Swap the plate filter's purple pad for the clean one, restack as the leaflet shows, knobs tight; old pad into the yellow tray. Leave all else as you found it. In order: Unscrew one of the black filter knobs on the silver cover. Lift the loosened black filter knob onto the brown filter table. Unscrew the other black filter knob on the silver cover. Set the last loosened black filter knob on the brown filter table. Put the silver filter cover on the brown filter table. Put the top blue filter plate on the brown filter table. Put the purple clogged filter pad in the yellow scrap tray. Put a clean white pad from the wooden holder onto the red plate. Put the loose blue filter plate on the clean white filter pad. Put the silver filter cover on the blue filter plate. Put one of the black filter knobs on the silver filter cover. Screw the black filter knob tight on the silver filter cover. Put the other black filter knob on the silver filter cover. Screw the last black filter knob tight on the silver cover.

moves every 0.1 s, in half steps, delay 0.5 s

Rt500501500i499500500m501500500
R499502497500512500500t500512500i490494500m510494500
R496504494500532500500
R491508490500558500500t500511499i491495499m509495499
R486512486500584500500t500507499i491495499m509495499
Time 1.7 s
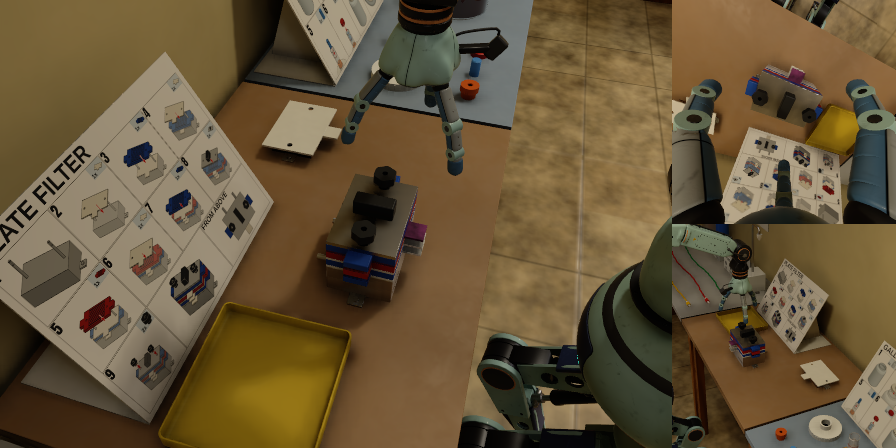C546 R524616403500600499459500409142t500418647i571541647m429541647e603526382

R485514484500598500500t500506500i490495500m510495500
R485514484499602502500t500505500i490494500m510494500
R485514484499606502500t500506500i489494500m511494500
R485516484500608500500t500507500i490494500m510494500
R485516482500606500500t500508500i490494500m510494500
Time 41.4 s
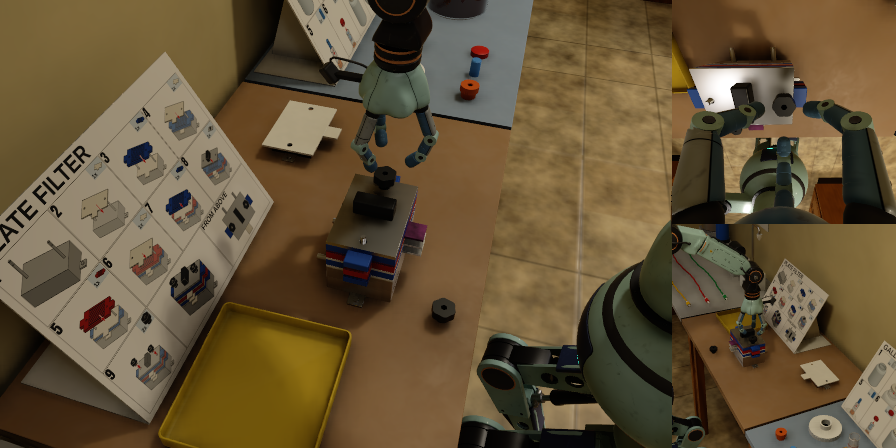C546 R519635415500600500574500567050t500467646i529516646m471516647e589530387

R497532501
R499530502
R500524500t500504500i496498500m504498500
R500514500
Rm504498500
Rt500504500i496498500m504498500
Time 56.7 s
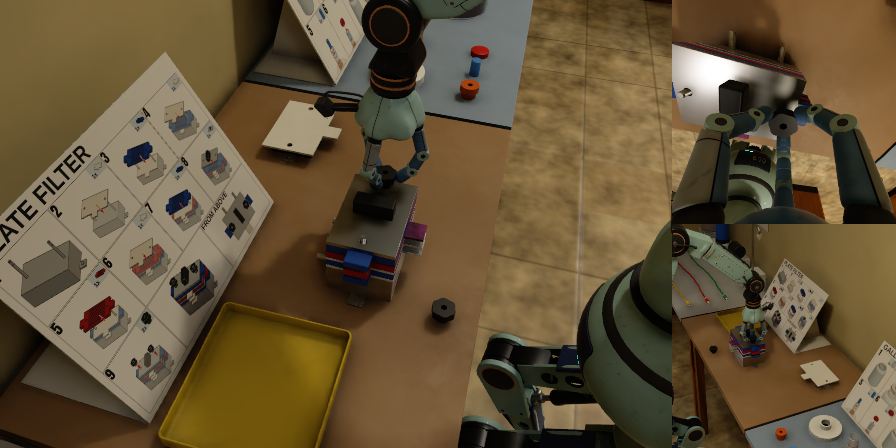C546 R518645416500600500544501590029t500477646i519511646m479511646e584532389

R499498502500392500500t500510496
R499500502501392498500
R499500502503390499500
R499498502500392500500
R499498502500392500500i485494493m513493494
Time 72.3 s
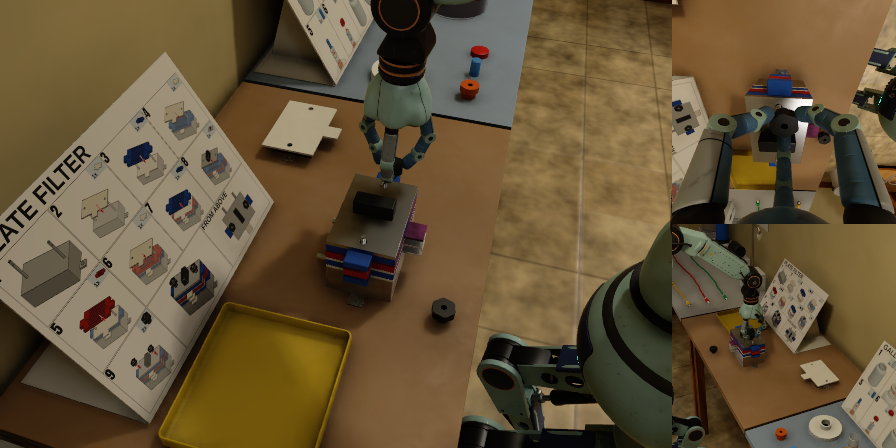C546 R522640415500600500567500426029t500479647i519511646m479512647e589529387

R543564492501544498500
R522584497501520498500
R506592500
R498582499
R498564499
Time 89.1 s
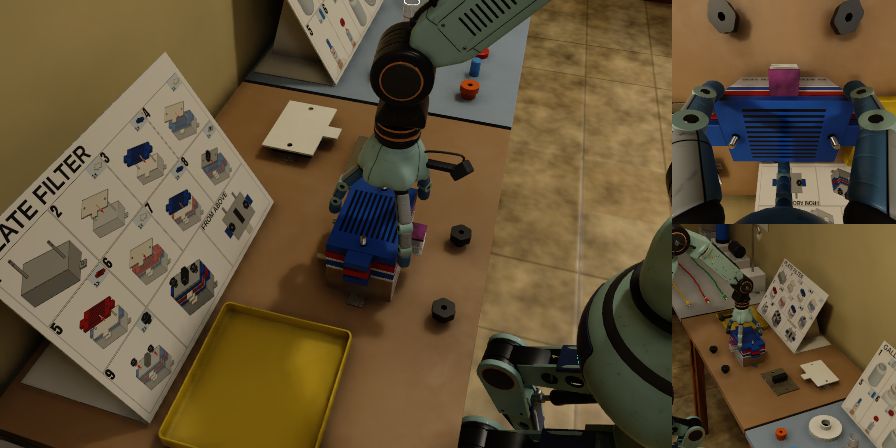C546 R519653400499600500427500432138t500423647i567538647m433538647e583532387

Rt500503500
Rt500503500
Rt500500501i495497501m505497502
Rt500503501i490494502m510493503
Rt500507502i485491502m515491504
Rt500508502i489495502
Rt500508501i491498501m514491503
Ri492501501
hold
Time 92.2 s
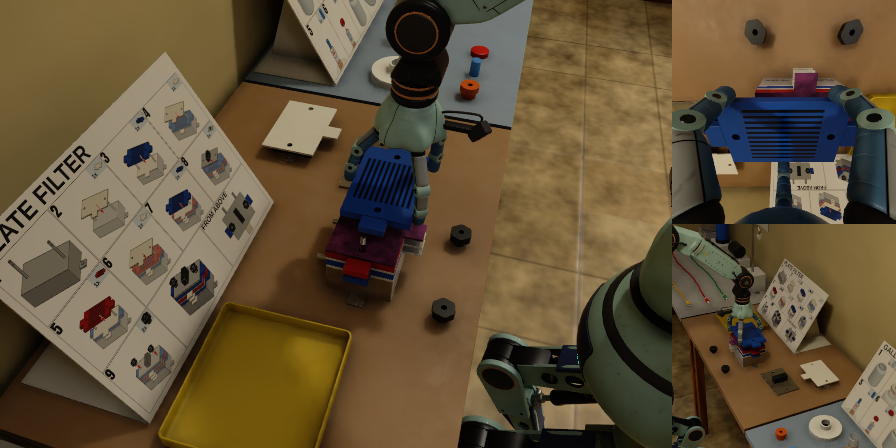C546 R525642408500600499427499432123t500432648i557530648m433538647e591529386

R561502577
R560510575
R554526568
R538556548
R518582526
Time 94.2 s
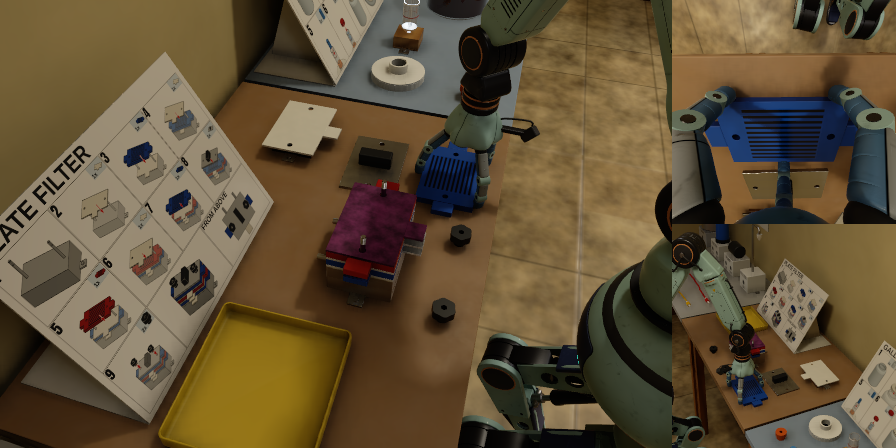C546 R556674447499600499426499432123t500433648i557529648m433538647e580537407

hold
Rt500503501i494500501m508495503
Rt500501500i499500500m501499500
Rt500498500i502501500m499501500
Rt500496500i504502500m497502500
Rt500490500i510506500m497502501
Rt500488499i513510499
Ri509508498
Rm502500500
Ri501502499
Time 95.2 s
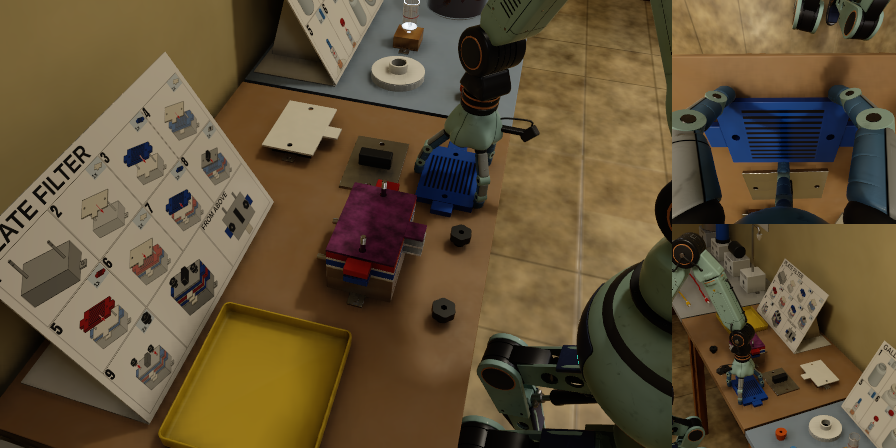C546 R556674447499600499426499432125t500432648i557529648m431539646e580538407

hold
R500494500
R500476500502500501500
R500452500
R500426500
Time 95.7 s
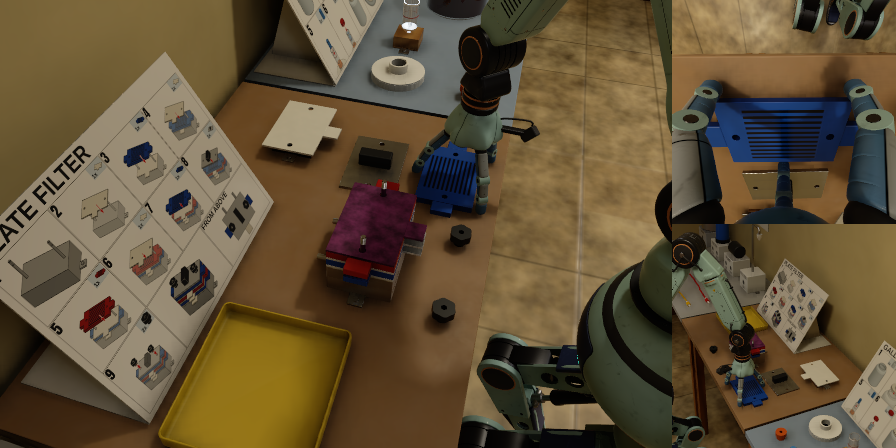C546 R556674447499600499426499432142t500419647i570539647m428541647e580537407

R499408497
R498400495
R488408485i500501500m499500500
R467430461
R448456437
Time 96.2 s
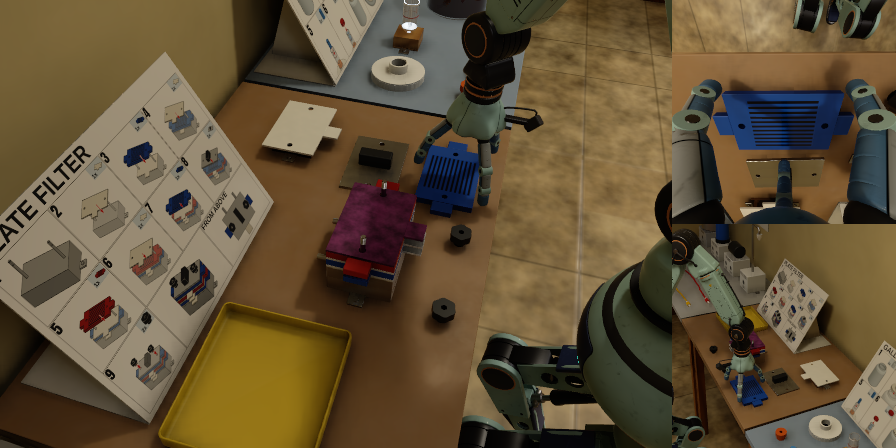C546 R556666447499600500426499432142t500418647i571540647m430541646e583535403

R439482423
R434496419498500499500
R432502418
R432502416
R432502416
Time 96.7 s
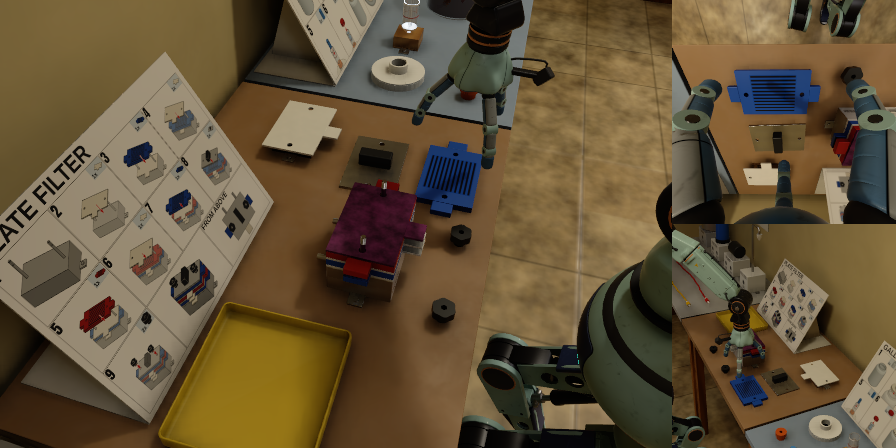C546 R551643440499600501426500432142t500418647i571541647m429541646e595528387

R434502419
R437502422
R444502431
R461502450
R475502468
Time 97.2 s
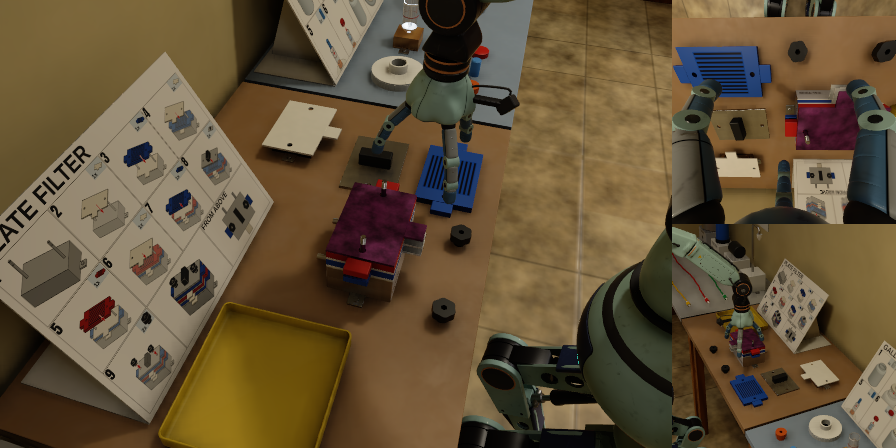C546 R534641418500600501426501432142t500418647i571541647m429541646e596527385

R488502485
hold
hold
R500520500
R499540502
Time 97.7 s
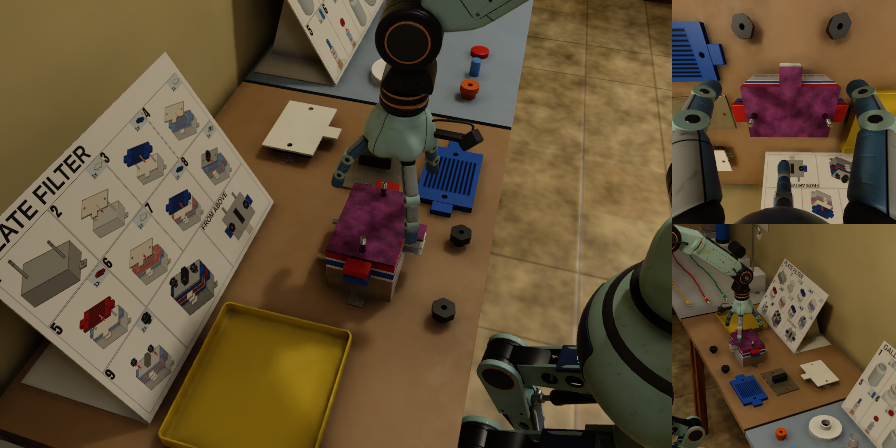C546 R520642401500600501426501432142t500418647i571541647m429541646e590529385

R499548502
R500544500
R500540500
R500532500
R500518500
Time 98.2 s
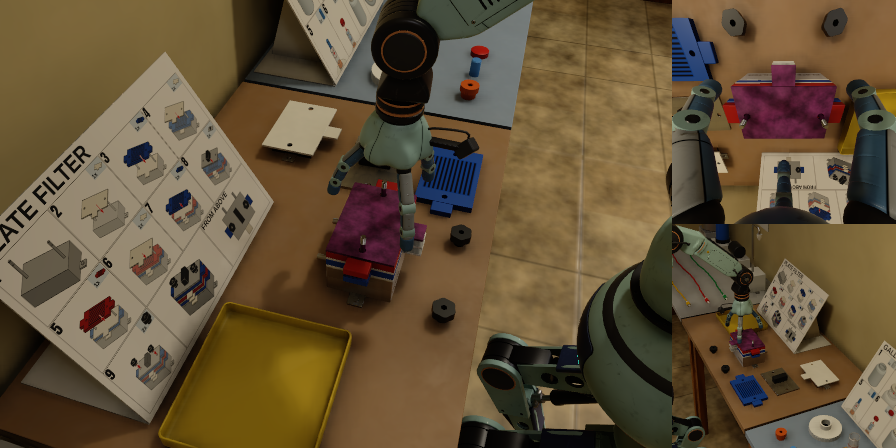C546 R519645400500600500426500432142t500418647i571541647m429541646e588530386

R500504500500500500500
R500500500
Rt500505500i496497500m505497500
hold
Rt500505500i496497500
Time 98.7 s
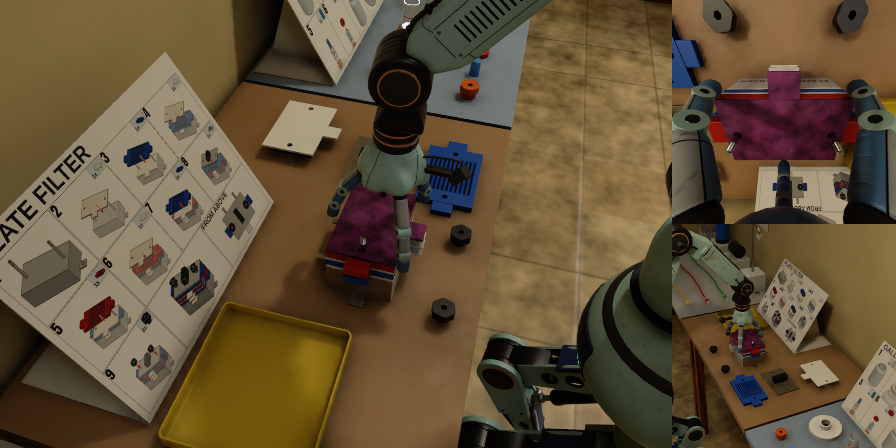C546 R519655400500600500426500432142t500418647i571541647m429541646e581532387

Rt500503500i496498500m504498500
Rt500503500i496498500m505497500
Rt500503500i496498500m501500500
Rt500498500i496498500
Ri495498500m500500501
Ri495498500
Ri495498500
Rt500505501i496498501m506496502
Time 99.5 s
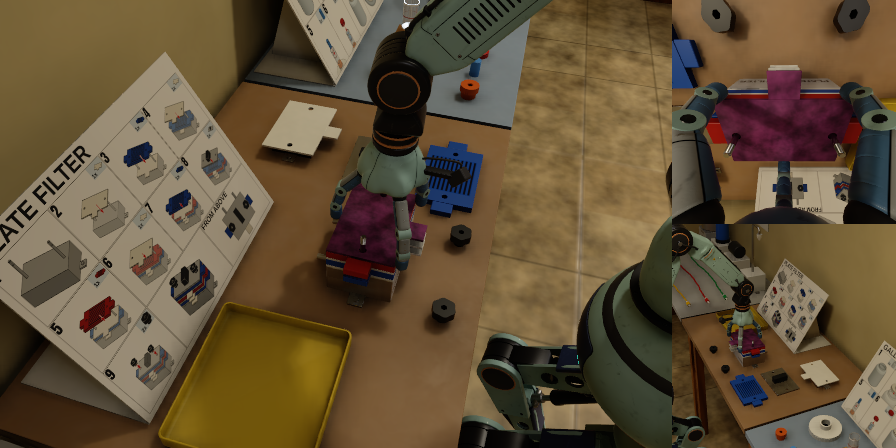C546 R519656400500600500426500432135t500425647i565537647m434538646e580533388

Rt500509502i491496502m511494503
Rt500512502i487494502m516491503
Ri487494502
hold
hold
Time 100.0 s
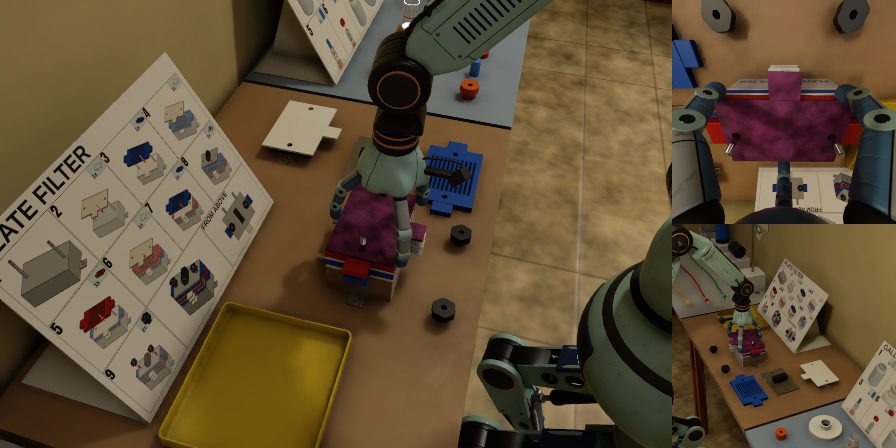C546 R519656400500600500426500432134t500423647i561534646m433539646e580533388

hold
hold
Ri490499501
R500500500
R500496500
R501490498
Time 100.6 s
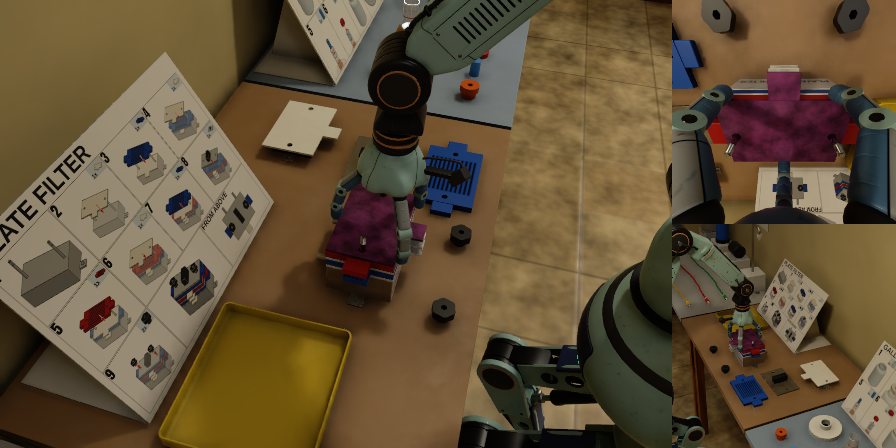C546 R519655400500600500426500432124t500430648i557529647m434538646e580533388

R501482498
R500476500
R500470500
R500464500
R500466500
R500472500
R500484500
hold
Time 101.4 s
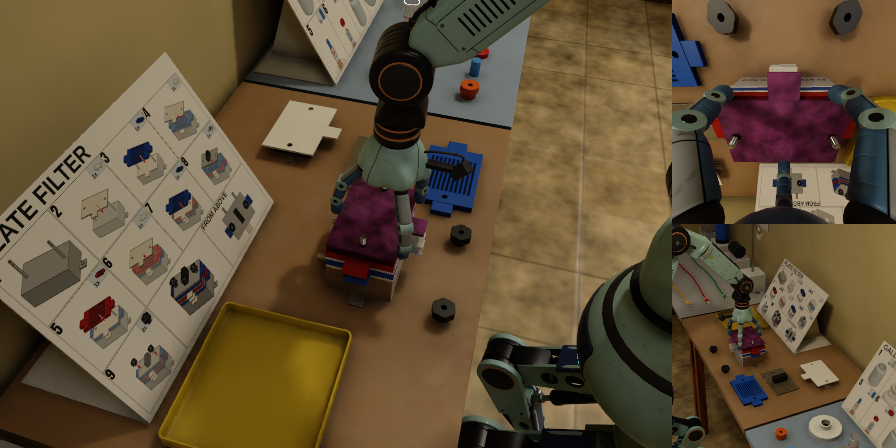C546 R519652400500600500426500432124t500430648i557529648m434538646e583531387

hold
R488500487
R475500468
R461502448
R451500436500498500500
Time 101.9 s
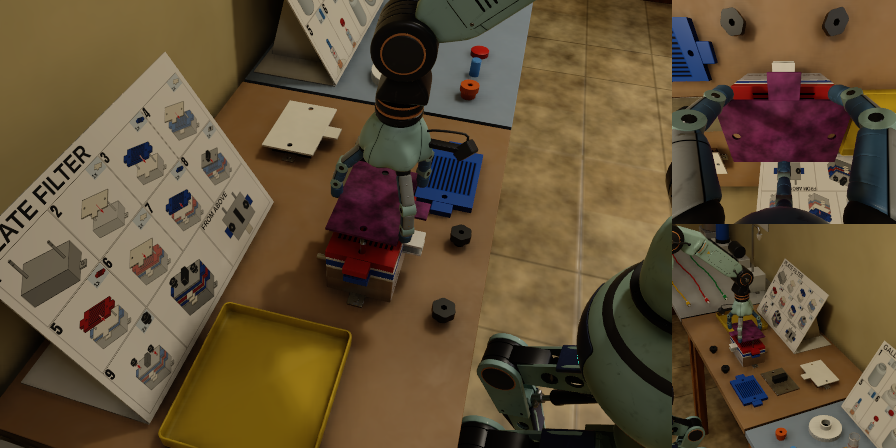C546 R519644400500600500426500432124t500430648i557529648m434538646e588530386

R444500426i490501501
R443500422
R442500419
R441500421497498501500i491498501
R441500421
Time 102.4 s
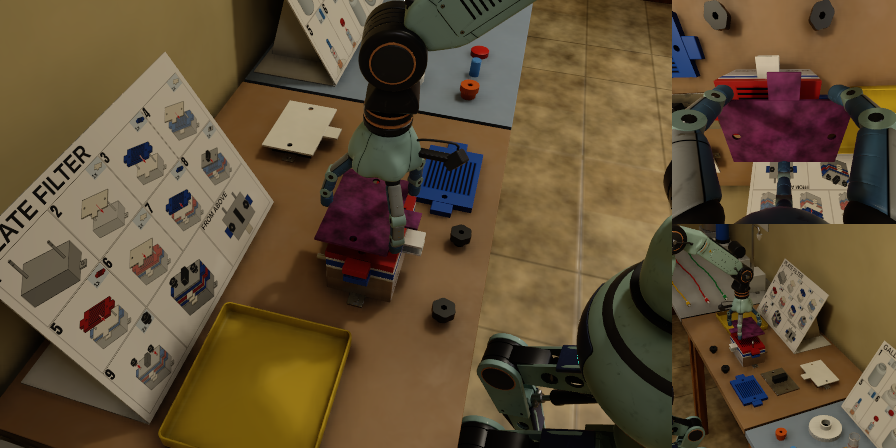C546 R514644393500600500426500432124t500430648i557529648m434538646e584531385

R441500421499498502500
R441500421500498500500
R441504421
R446520427497498501500
R454538439
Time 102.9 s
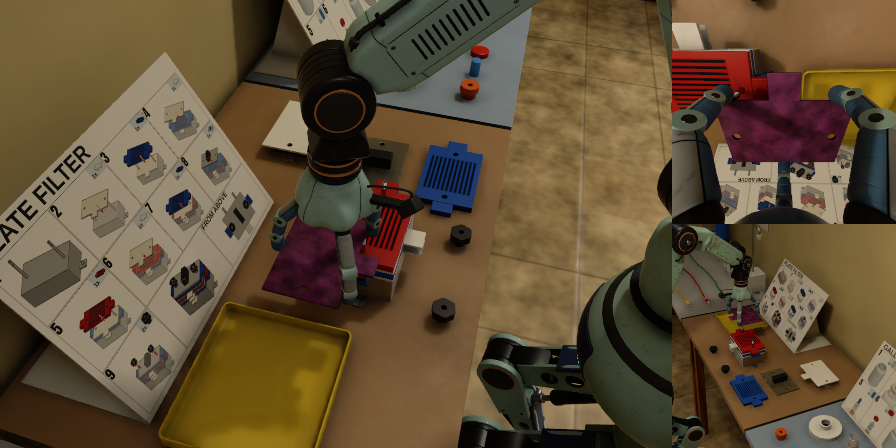C546 R498644372500600501427501431124t500430648i557529648m434538646e571536381

R471558462
R488572485499498502500
R499562497
R500542500
R499520502
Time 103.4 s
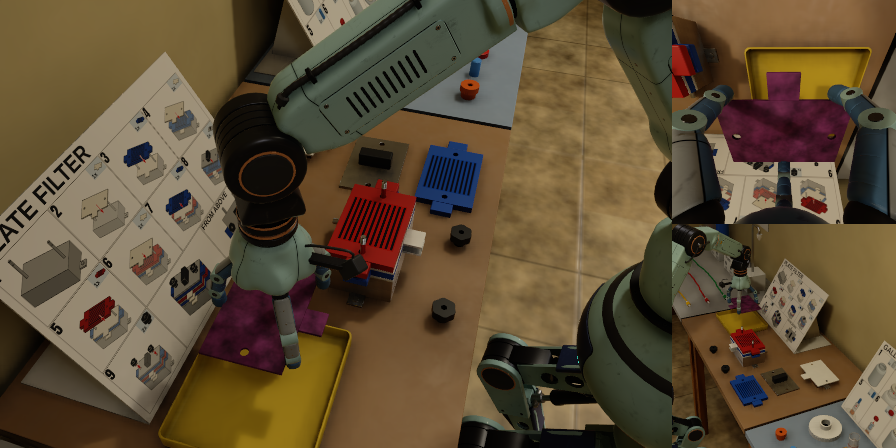C546 R482646350501600501429501430124t500430648i557529648m434538646e557545372

hold
hold
hold
R497510497500502500500
R491520495
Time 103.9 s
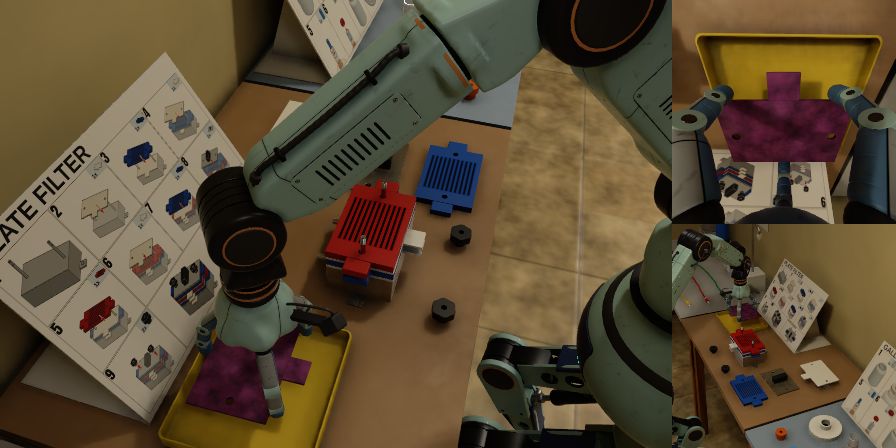C546 R478661345500600500429501429124t500430648i557529648m434538646e548553368

R493530495
R498536499
R500532500i490500501
R500526500
R500518500
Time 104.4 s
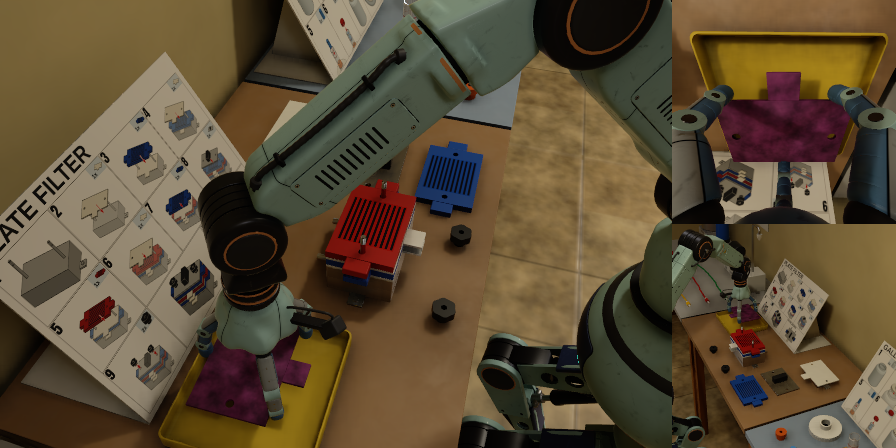C546 R478663345500600500429500430124t500430648i557529648m434538646e548554368

R500514500
R500508500
R500504500
hold
hold
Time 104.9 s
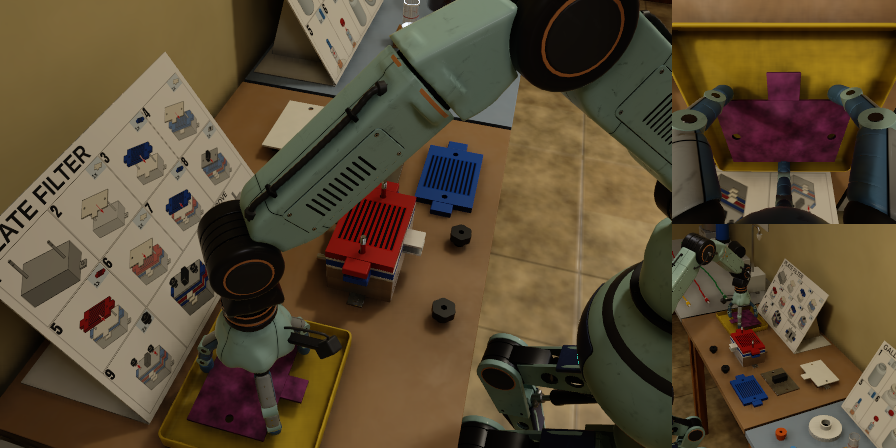C546 R477671345500600500429500430124t500430648i557529648m434538646e544558367

Rt500503501i495500501m507496503
Rt500500501i500500501m500500501
Rt500498500i502501500m498501500
Rt500495500i504502500m497502500
Rt500489499i513509500m496502500
Rt500490498i515512498
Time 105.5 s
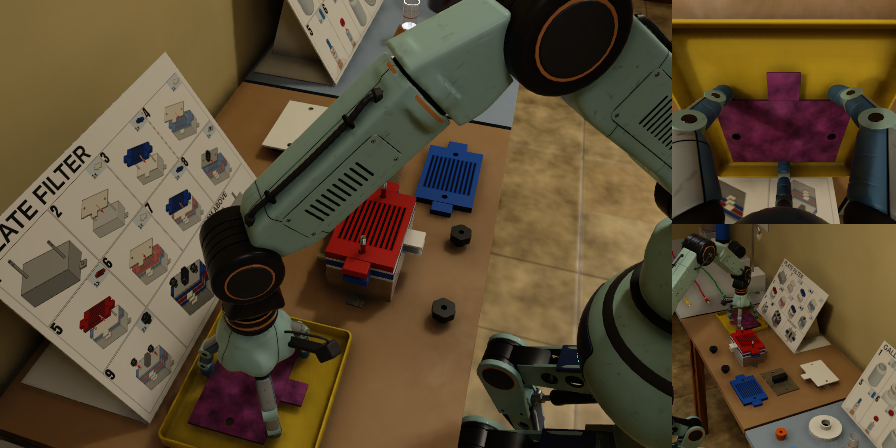C546 R477673345500600500429500430124t500430648i557529648m434538646e543559367

Rt500494499i514513497m499501501
Ri508509496m501499500
R500488500i501502500m502499501
R500468500i496498501
R500442500
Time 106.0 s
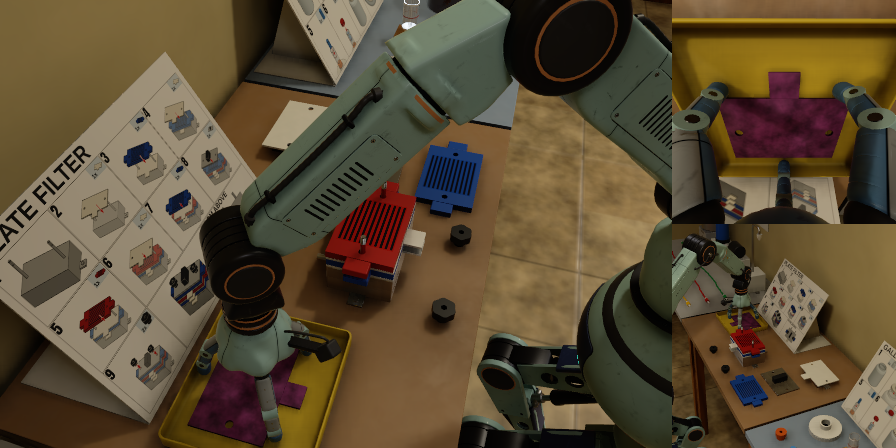C546 R477673345500600500429500430140t500422648i565534648m429541646e543559367

R500418500i497498501
R501404503i499499500
R501398509
R505412534
R512442568i501500500
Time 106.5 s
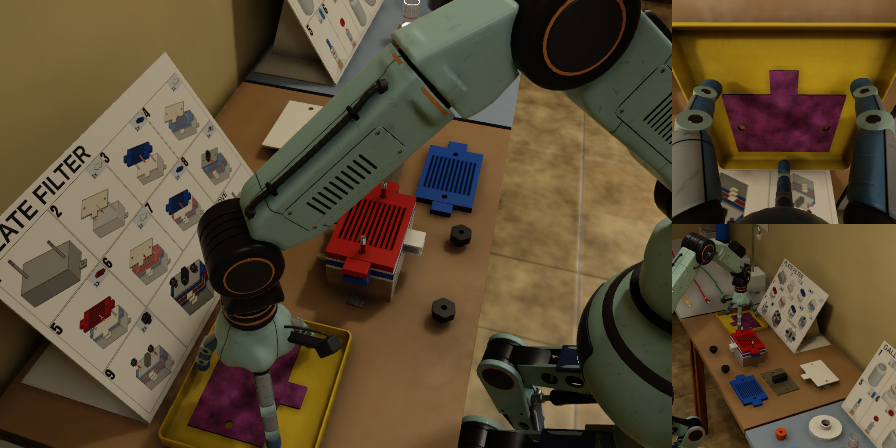C546 R477668344500600500429500430142t500418647i572542646m429541647e545557367

R515472593
R516490602
R515498605t500499499
R515500605
R517500606
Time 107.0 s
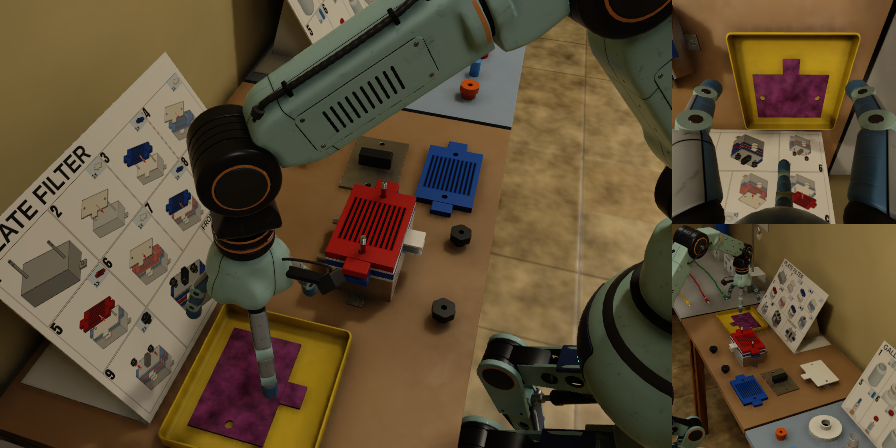C546 R478644350500600500429500430142t500419647i570541647m429541647e554548371

R518500604
R519500607
R518500604
R516500604
R516500604
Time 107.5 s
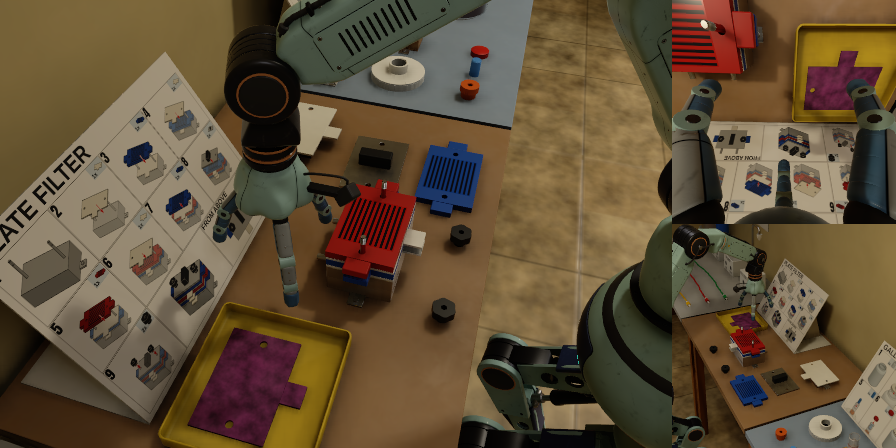C546 R482642378500600499429499430142t500418646i571541647m429541647e561543381

R517500606
R517500606
R515500605
R513500605
R509500605
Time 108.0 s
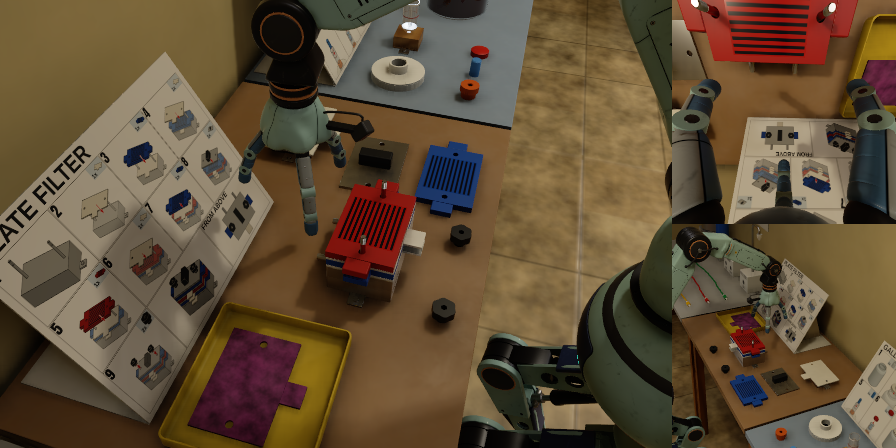C546 R487642407500600499429499430142t500418646i571541647m429541647e564542390

R504500606503502499500
R497500607
R492502605502502501500
R487504606502504501500
R486506603
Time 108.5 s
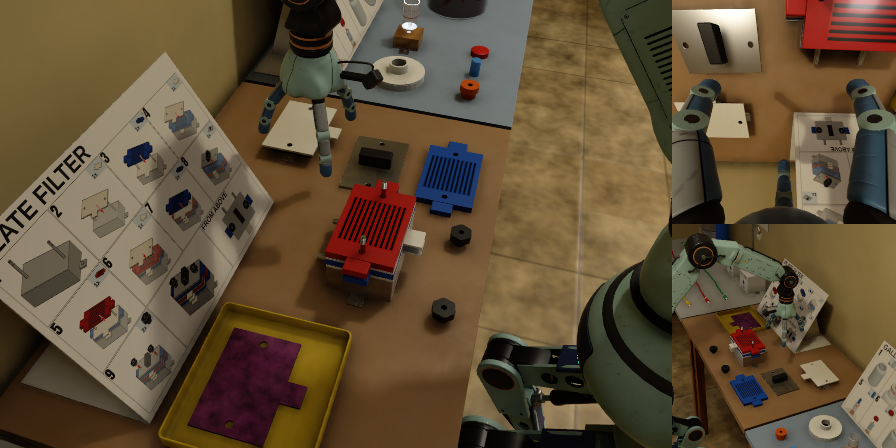C546 R491641437500600499429499430142t500418646i571541647m429541647e563545400

R489526590502502501500
R492556563502502501500
R496566535
R497556514
R499534502
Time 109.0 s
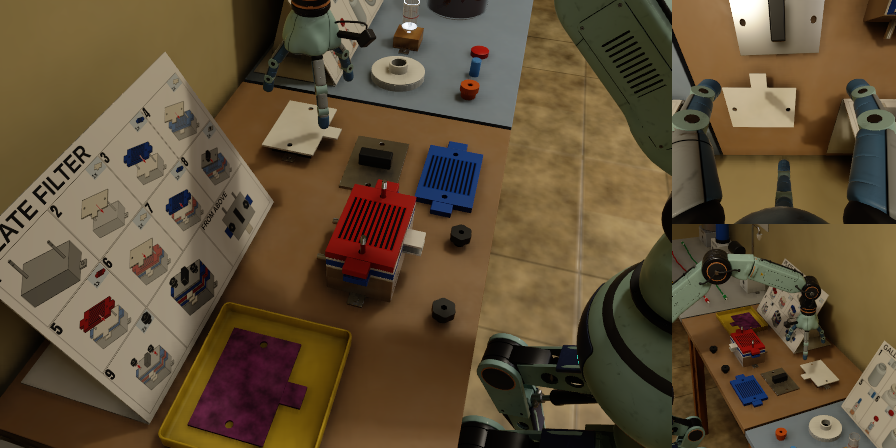C546 R489642466500600499427500432142t500418646i571541647m429541647e557556414

R501514498
hold
hold
R499520497
R498542495
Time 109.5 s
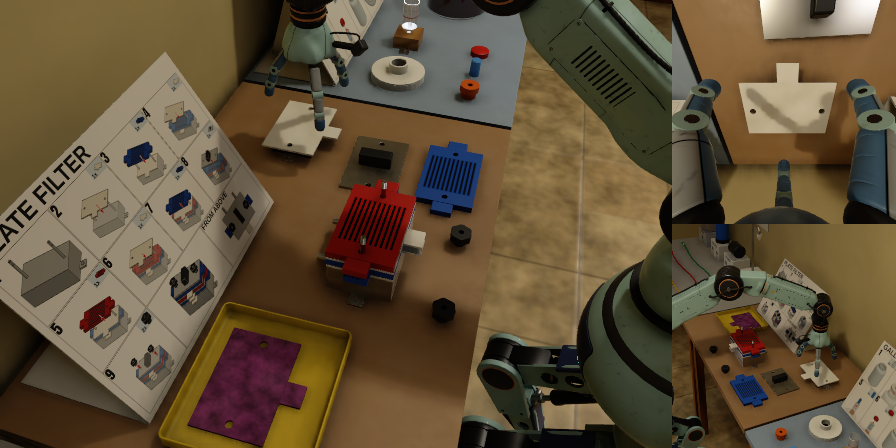C546 R488655478500600500426500432142t500418646i571541647m429541647e552569424

R498548495
R499546497
R499542497
R498532499
R500518500
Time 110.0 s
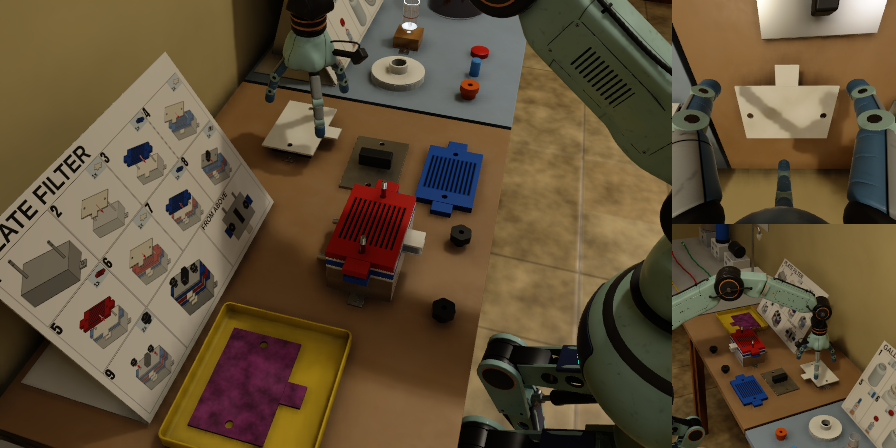C546 R488659478500600500426500432142t500418646i571541647m429541647e551570425

hold
hold
Rt500506501i495498500m504498500
hold
Rt500505500i496498500
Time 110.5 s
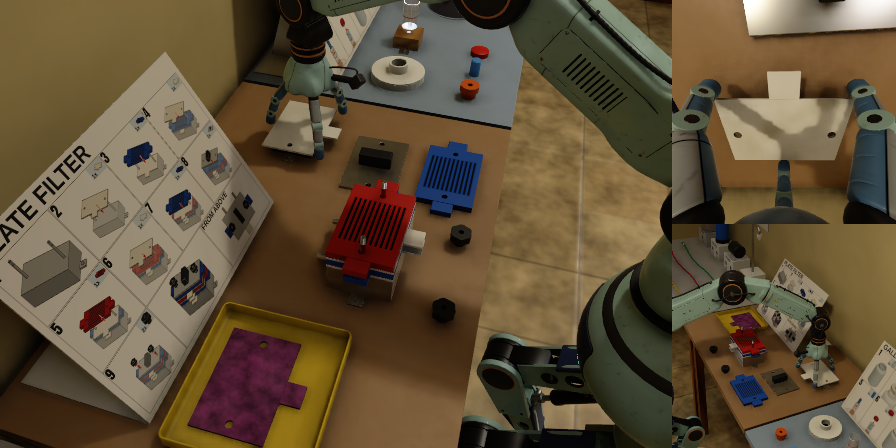C546 R487670477500600500426500432142t500418646i571541647m429541647e549574426

Rt500503499i497498499m503498499
Rt500503500i496498500m503498500
Rt500503500i496498500m499500500
Rt500499500i499500500m501499500
Rt500502501i495497502m507496502
Rt500506502i490495503m513493503
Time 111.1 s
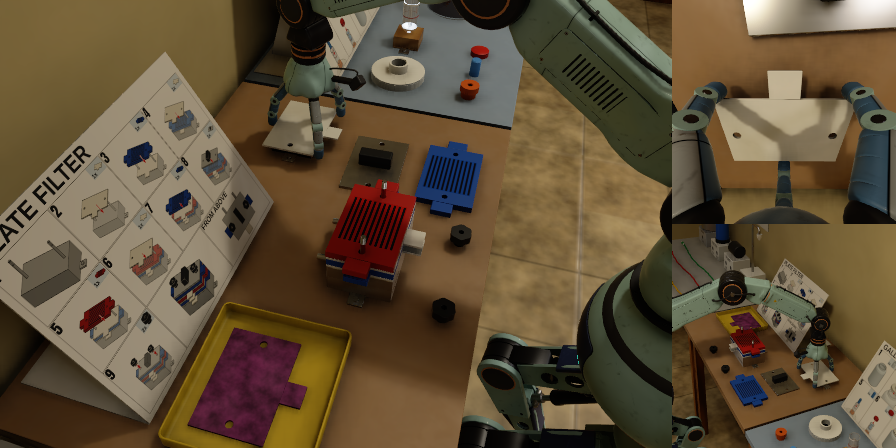C546 R487670477500600500426500432137t500424647i566538647m433539647e549574426

Rt500509502i487493503m515492503
hold
Rm514492503
hold
Ri490499501
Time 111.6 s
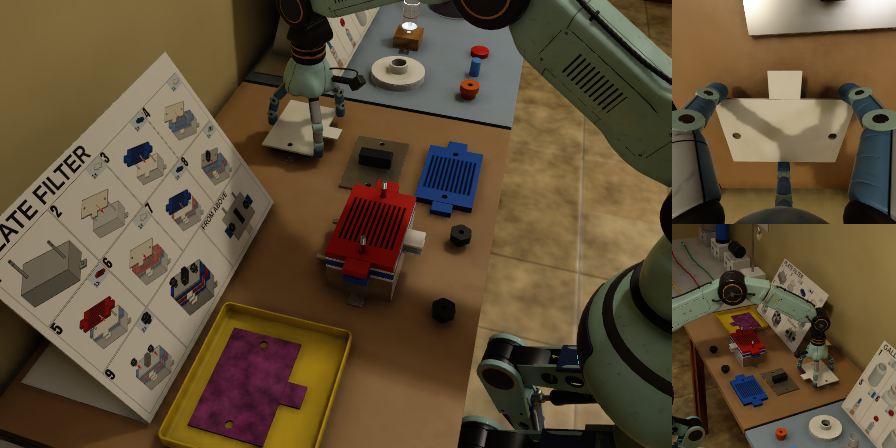C546 R487670477500600500426500432133t500425647i563536647m434538646e549574426

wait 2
R500494500
R500486500
R500478500
R500472500
R500468500i491501501m514491503
R500470500
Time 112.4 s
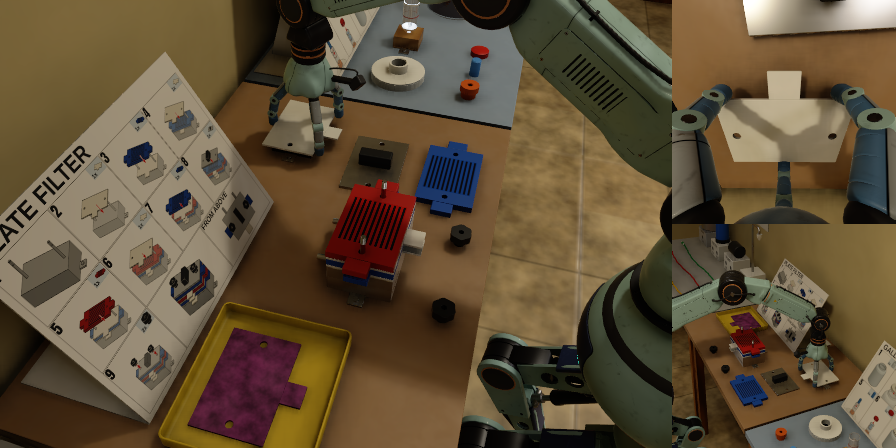C546 R487670477500600500426500432126t500429648i559531648m435538646e549574426

R500482500
Rt500506501i491498501m514492503
R500500500
hold
R500496500
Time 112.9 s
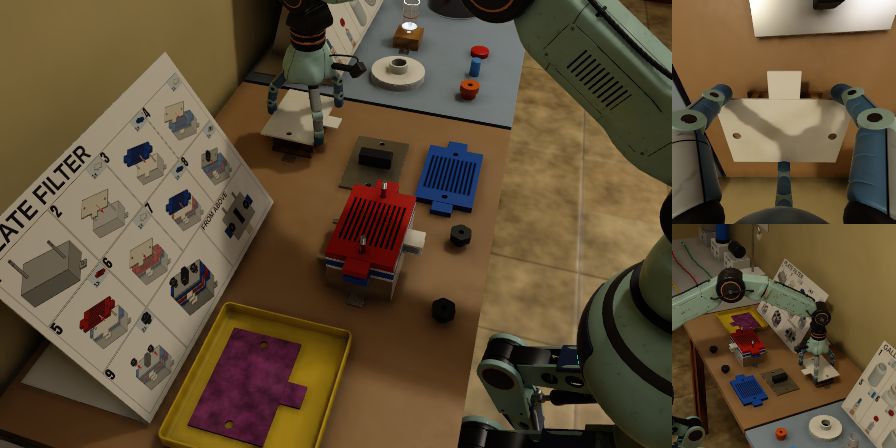C546 R487663477500600500426500432126t500429648i559531648m434538646e550572425

R500478500
R501456498
R505432487
R513420471t500503501i490501501m515493503
R524442440
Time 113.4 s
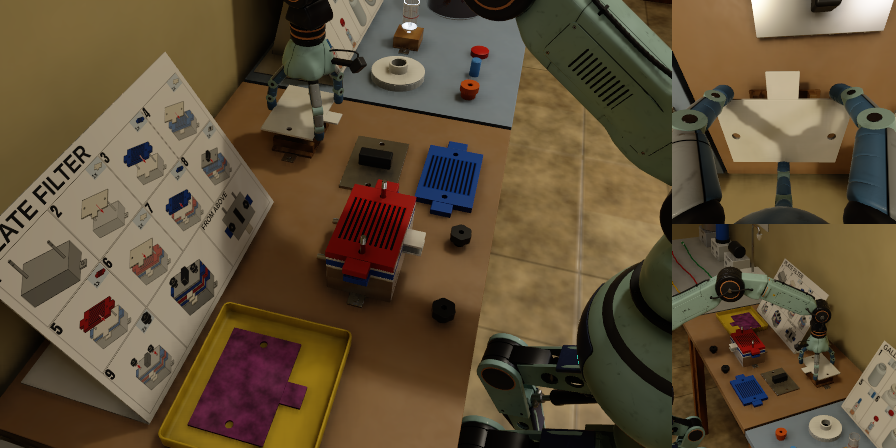C546 R487661477500600500426500432125t500430648i559530648m434537646e551571425

R533472414
R540490402499500497500
R540496400
R540500400i492499501
R540500400
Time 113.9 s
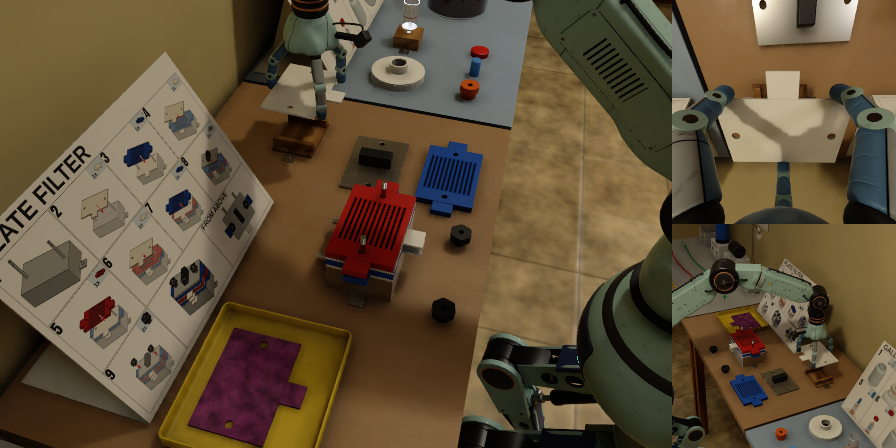C546 R489646472500600501426500432124t500431648i559530648m434537646e554563421

R540500400t500503500
R540500402499498497500
R540498402m514493503
R540498400
R540500402
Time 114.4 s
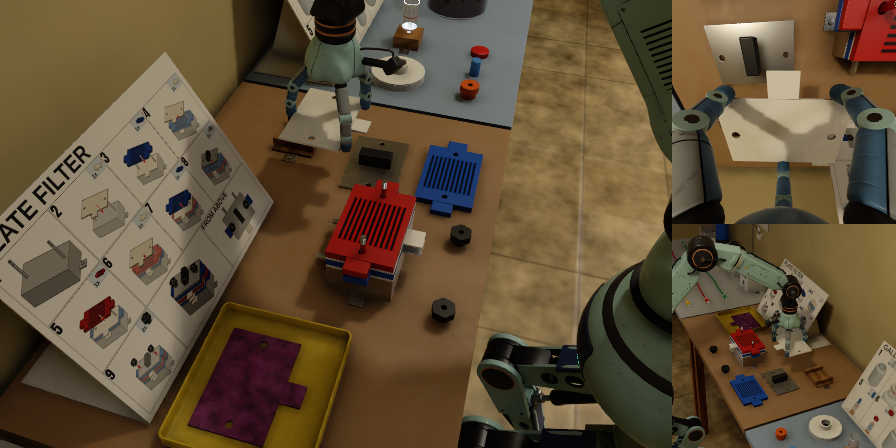C546 R500644445500600501426501432124t500431649i559530648m434537646e565545405

R540500402t500503501
R532500416
R524502439
R514508462497500497500
R507512481m514492503
